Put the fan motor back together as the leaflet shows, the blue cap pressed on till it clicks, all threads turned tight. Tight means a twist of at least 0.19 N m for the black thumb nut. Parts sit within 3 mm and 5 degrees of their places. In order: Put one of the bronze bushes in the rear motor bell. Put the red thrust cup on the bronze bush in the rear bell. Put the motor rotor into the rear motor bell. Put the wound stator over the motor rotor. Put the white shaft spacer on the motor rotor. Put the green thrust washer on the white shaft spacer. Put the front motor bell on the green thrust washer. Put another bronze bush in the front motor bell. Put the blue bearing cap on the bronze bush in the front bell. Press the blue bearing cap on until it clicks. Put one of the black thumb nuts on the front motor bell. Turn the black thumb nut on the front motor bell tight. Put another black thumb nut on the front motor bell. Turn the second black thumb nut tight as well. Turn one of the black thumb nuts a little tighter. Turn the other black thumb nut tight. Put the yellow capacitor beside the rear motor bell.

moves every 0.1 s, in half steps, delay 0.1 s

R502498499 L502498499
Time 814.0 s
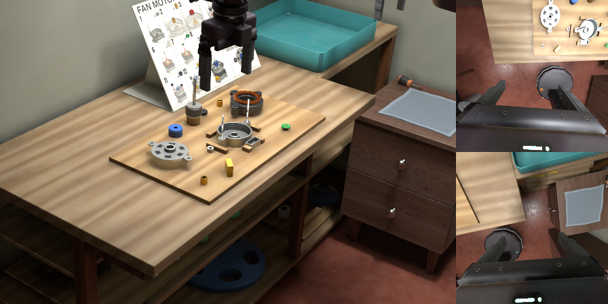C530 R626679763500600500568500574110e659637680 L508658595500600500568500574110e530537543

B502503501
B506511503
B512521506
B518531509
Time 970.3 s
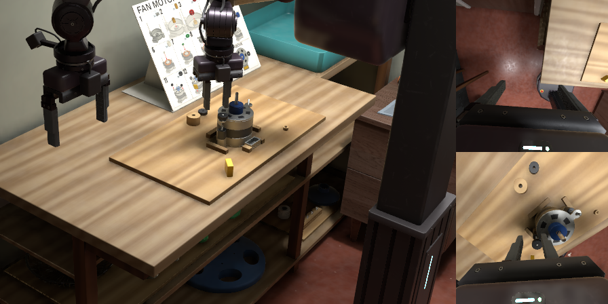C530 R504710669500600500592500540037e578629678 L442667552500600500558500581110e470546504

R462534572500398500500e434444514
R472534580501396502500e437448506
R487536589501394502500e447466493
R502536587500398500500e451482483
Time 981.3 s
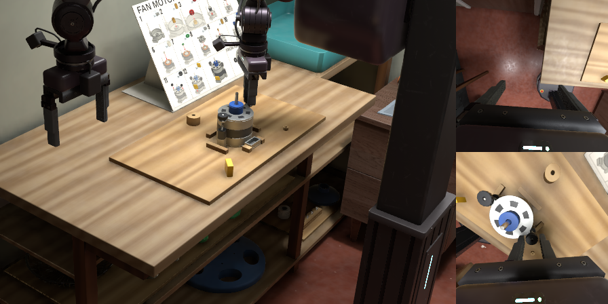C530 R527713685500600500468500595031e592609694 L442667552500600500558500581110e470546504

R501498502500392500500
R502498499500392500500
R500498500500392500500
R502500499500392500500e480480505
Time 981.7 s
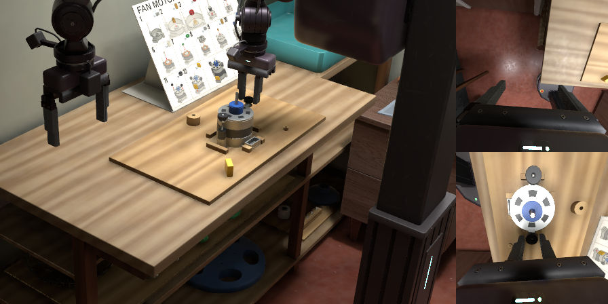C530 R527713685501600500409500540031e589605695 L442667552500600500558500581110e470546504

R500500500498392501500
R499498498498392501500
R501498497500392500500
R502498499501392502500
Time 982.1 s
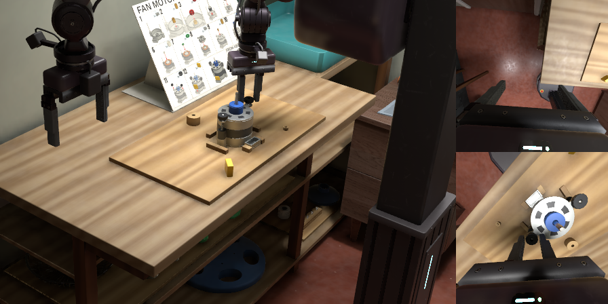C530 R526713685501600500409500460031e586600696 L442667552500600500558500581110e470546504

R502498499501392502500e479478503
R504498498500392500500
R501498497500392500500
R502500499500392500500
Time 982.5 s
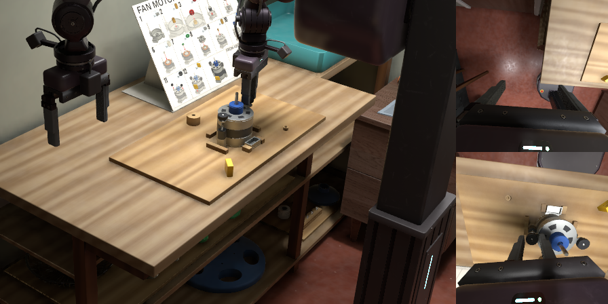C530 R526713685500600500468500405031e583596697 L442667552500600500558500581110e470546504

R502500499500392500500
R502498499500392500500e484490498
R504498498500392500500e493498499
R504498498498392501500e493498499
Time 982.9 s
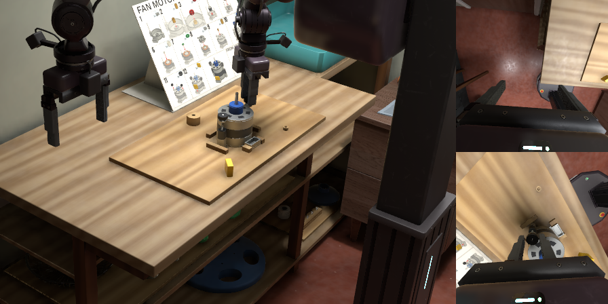C530 R526713685500600500549500413031e579592697 L442667552500600500558500581110e470546504

R503498501498400501500
R503498501500438500500
R502500499
hold
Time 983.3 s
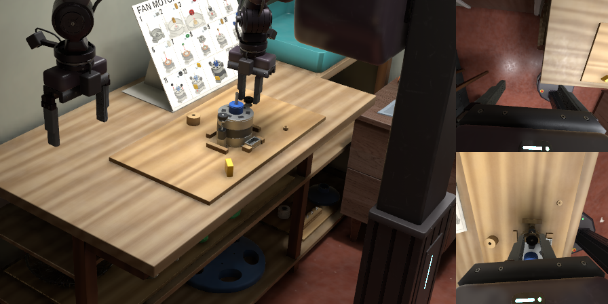C530 R527713685500600500588500453031e578590697 L442667552500600500558500581110e470546504

R502498499500500500500
hold
R502498499500500500469
hold
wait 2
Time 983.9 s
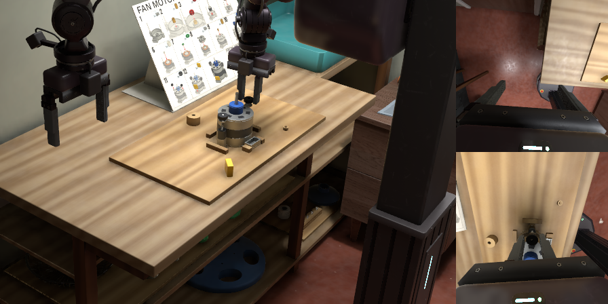C530 R526713685500600500589500455025e578590697 L442667552500600500558500581110e470546504

R502500499500508500500
R502500499500546500500
R502500499500588500500
R502500499500606500500
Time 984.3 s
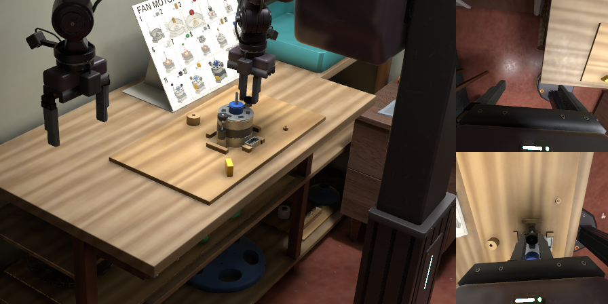C530 R526713685501600500581499442024e579591697 L442667552500600500558500581110e470546504

R502500499501608502500
R502500499500608500500
R502500499500608500500
R502500499502608499500
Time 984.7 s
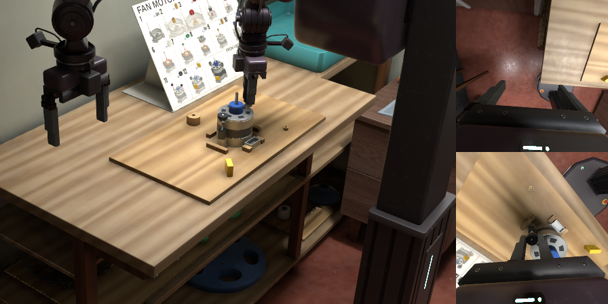C530 R526713685500600500513499401024e583597697 L442667552500600500558500581110e470546504

R502500499500608500500
R502500499501608502500e507516497
R502500499502608499500
R502500499500608500500
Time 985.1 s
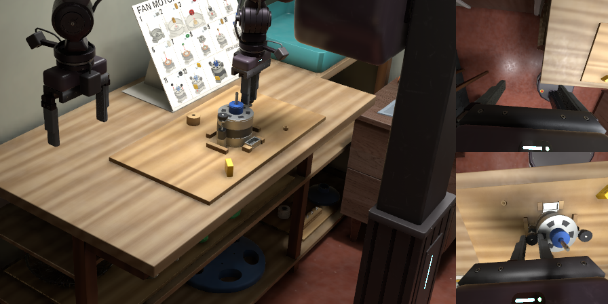C530 R526713685500600500435500424024e587601696 L442667552500600500558500581110e470546504

R502500499500608500500
R502500499500608500500
R502500499500608500500
R502500499500608500500
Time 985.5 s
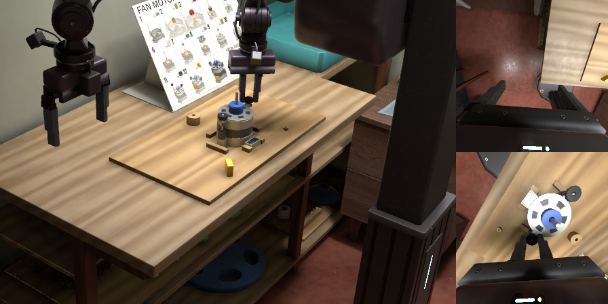C530 R526713685500600500400500496024e590605695 L442667552500600500558500581110e470546504

R502500499500608500500e502514495
R502500499500608500500
R502500499500608500500
R502500499500608500500
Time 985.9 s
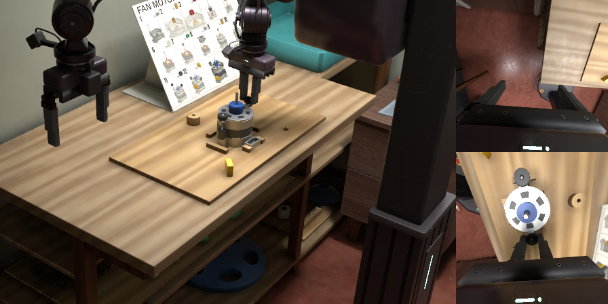C530 R526713685500600500430500571024e592609694 L442667552500600500558500581110e470546504

R502500499500608500500
R502500499500608500500
R502500499500608500500e499514492
R502500499500610500500
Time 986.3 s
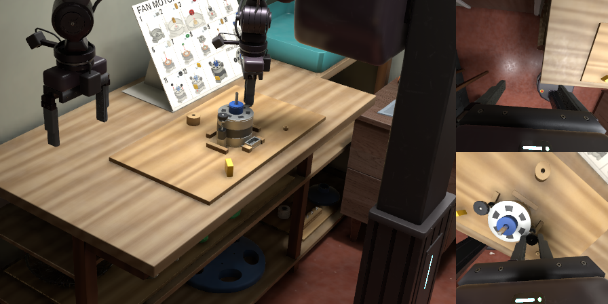C530 R526713685500600500495500600024e594613692 L442667552500600500558500581110e470546504

R502500499500610500500
R502500499500608500500
R502500499500608500500
R502500499500608500500e499514492
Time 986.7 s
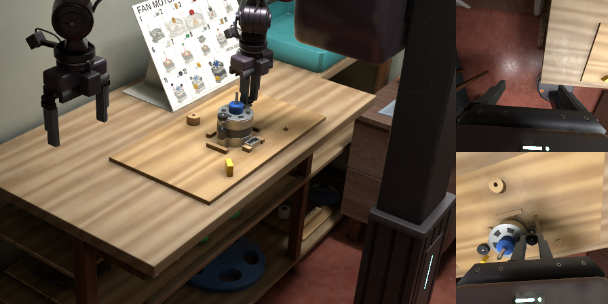C530 R526713685500600500578500563024e596616690 L442667552500600500558500581110e470546504

R502500499500600500500
R502500499500562500500
hold
hold
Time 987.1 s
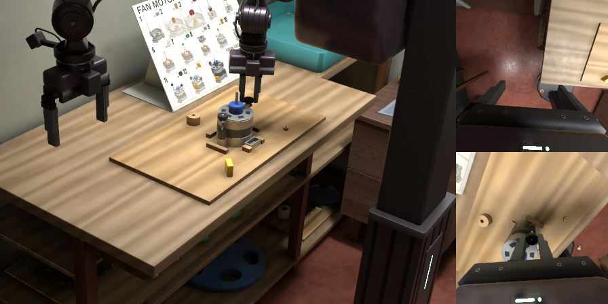C530 R526713685500600500600500500024e597619689 L442667552500600500558500581110e470546504

R502500499500500500500
hold
R502500499500500500510
R502500499500500500507
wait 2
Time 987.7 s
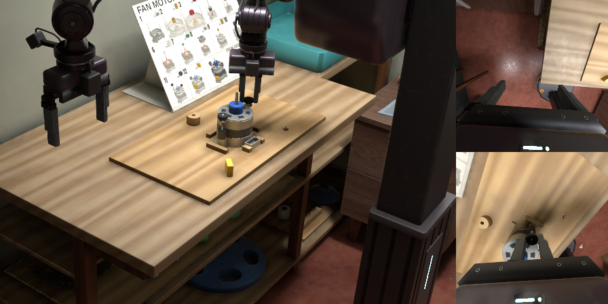C530 R526713685500600500600500499030e597619689 L442667552500600500558500581110e470546504

R502498499500492500500
R502498499500454500500
R503498501500414500500
R503498501500396500500
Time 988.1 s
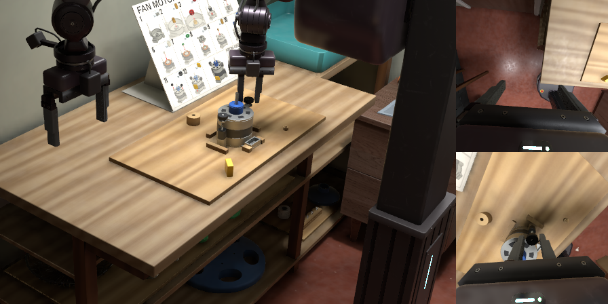C530 R526714685500600500599500515031e596619689 L442667552500600500558500581110e470546504

R502498499500392500500
R502498499500392500500e485480511
R502498499500392500500
R502498499500392500500
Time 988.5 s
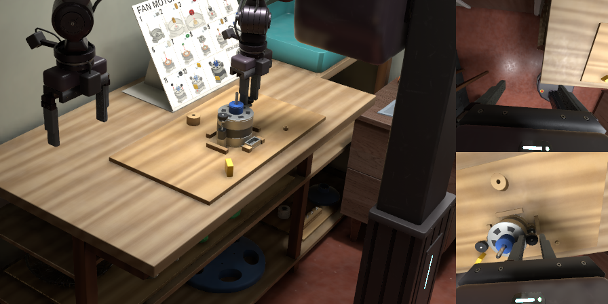C530 R527714685500600500557500582031e595615691 L442667552500600500558500581110e470546504

R502500499500392500500
R502500499500392500500
R502498499500392500500
R502498499500392500500e484480509
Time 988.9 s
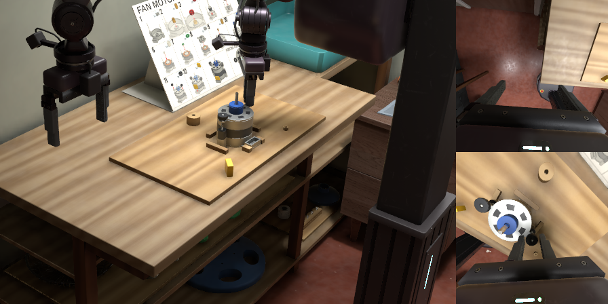C530 R526714685500600500488500599031e593612693 L442667552500600500558500581110e470546504

R502498499500392500500
R503498501500392500500
R504500498500392500500
R502500499500392500500
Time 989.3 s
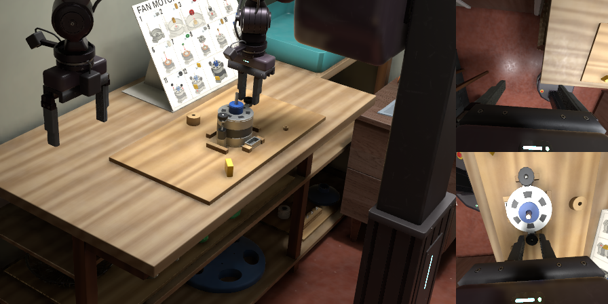C530 R526713685500600500413500550031e591608694 L442667552500600500558500581110e470546504

R502498499500392500500
R502498499500392500500e480480505
R502498499500392500500
R502498499500392500500
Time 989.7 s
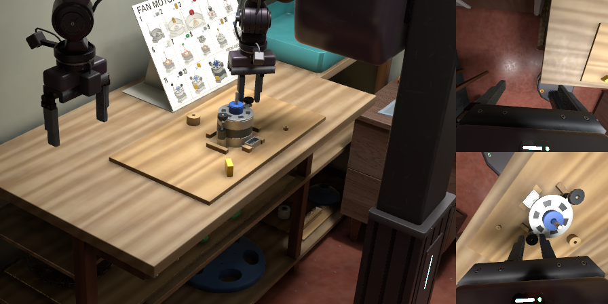C530 R527714685500600500405500469031e588604696 L442667552500600500558500581110e470546504

R504500498500392500500
R502498499498392501500
R502498499500392500500e479478503
R502500499500392500500
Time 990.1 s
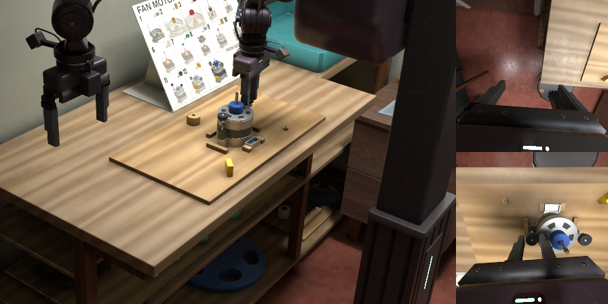C530 R526713685500600500459500409031e586600696 L442667552500600500558500581110e470546504

R502500499500392500500
R502498499500392500500
R502498499500392500500
R502498499498392501500
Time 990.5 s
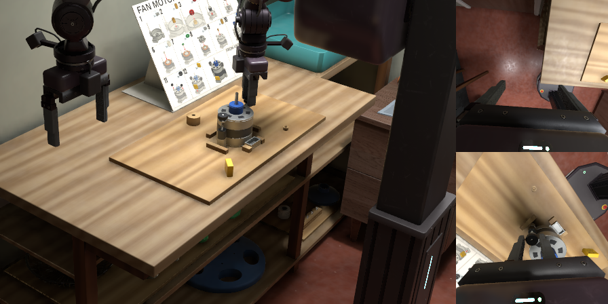C530 R526714685500600500539500408031e582595697 L442667552500600500558500581110e470546504

R502498499498400501500e473476499
R503498501500438500500
hold
R504500498500498500500
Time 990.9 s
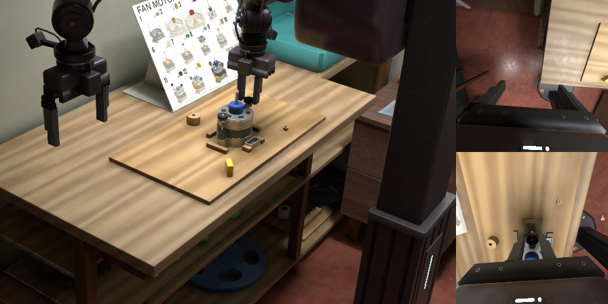C530 R526713685500600500588500453031e578591697 L442667552500600500558500581110e470546504

hold
R502498499500500500469
hold
hold
hold
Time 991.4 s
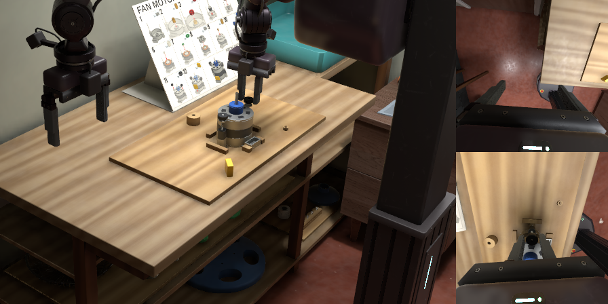C530 R527713685500600500589500454031e578591697 L442667552500600500558500581110e470546504

R502500499
hold
R502500499500508500500
R502500499500546500500
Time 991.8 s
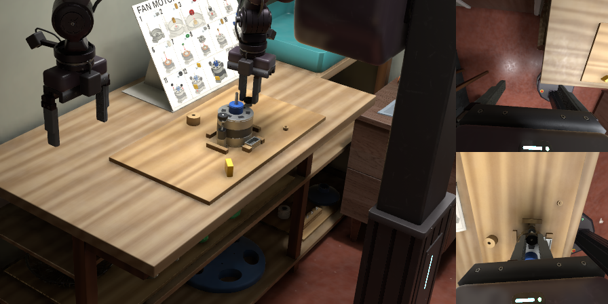C530 R526713685501600500589500454023e578591697 L442667552500600500558500581110e470546504

R502500499500586500500
R502500499500604500500
R502500499501608502500
R502500499501608502500
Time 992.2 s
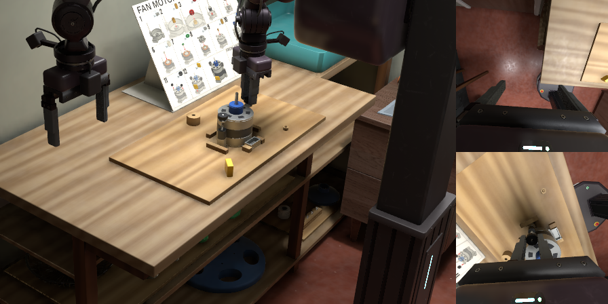C530 R527713685501600500552499415023e581594697 L442667552500600500558500581110e470546504

R502500499500608500500
R502500499500610500500
R502500499500610500500
R502500499500608500500e505516496
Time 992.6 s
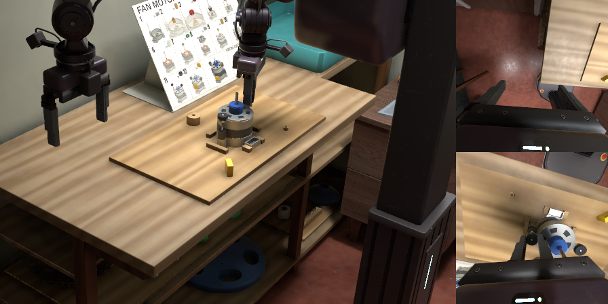C530 R527713685500600500462500408023e586599697 L442667552500600500558500581110e470546504

R502500499500608500500
R502500499500608500500
R502500499502608499500
R502500499502608499500
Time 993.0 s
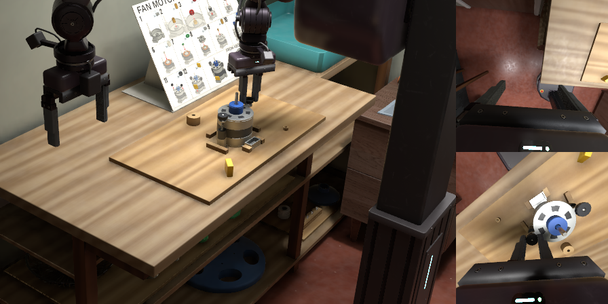C530 R526713685500600500406500466023e588603696 L442667552500600500558500581110e470546504

R502500499500608500500
R502500499500608500500e502514495
R502500499500608500500
R502500499500608500500
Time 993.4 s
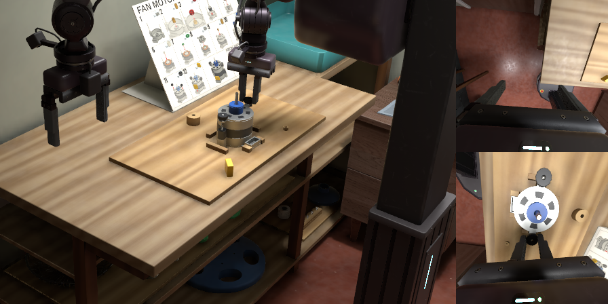C530 R526713685500600500411500546023e591607695 L442667552500600500558500581110e470546504

R502500499500608500500
R502500499500608500500
R502500499500608500500
R502500499500608500500e501514493
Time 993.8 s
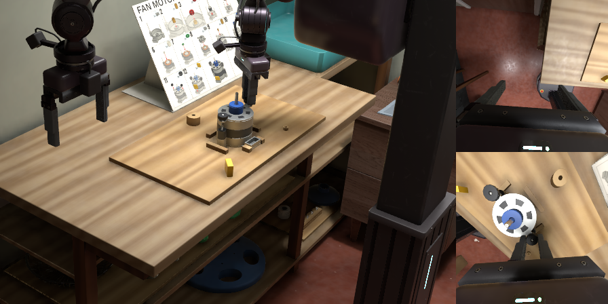C530 R526714685500600500465500594023e593611693 L442667552500600500558500581110e470546504

R502500499500608500500
R502500499500608500500
R502500499500608500500
R502500499500608500500
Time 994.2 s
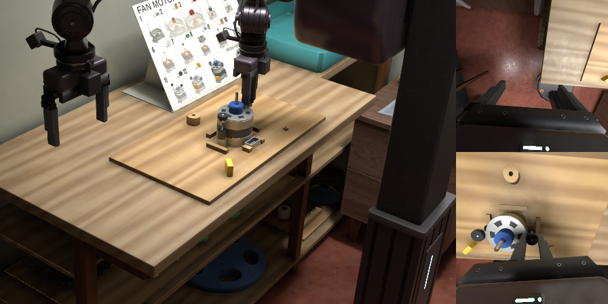C530 R526714685500600500554500584023e594615691 L442667552500600500558500581110e470546504

R502500499500608500500e501514493
R502500499500608500500
R502500499500602500500
R502500499502562499500
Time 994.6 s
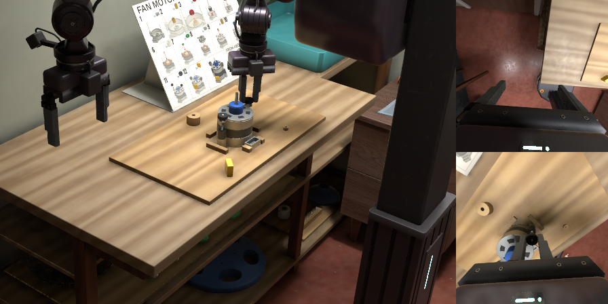C530 R526714685500600500599500517023e596618689 L442667552500600500558500581110e470546504

R502500499502520499500
hold
R502500499500500500500
R502500499500500500510
R502500499500500500508
hold
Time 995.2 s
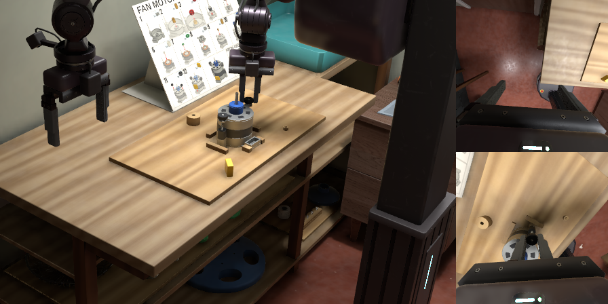C530 R526714685500600500600500499023e597620688 L442667552500600500558500581110e470546504

hold
R502498499500492500500
R502498499500454500500
R502498499500414500500
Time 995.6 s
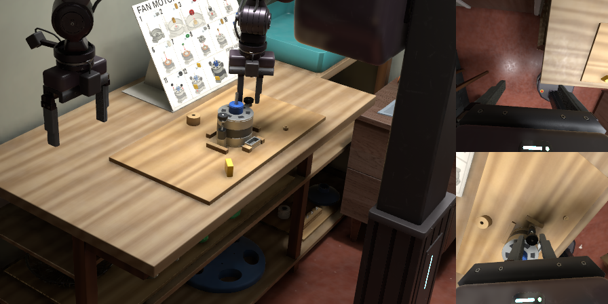C530 R526714685500600500600500502031e596620688 L442667552500600500558500581110e470546504

R502498499500396500500
R502498499500392500500e488480512
R503498501500390500500
R503498501500392500500
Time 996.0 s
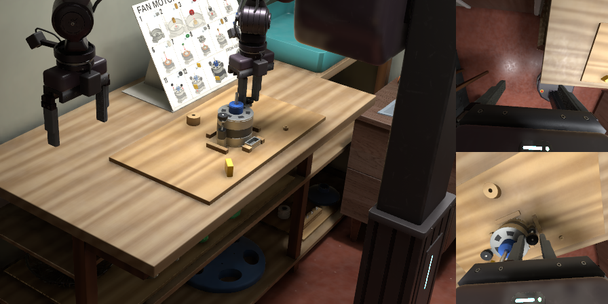C530 R526714685500600500573500568031e595616690 L442667552500600500558500581110e470546504

R502500499498392501500
R502500499500392500500
R502498499500392500500e484480507
R502498499500392500500
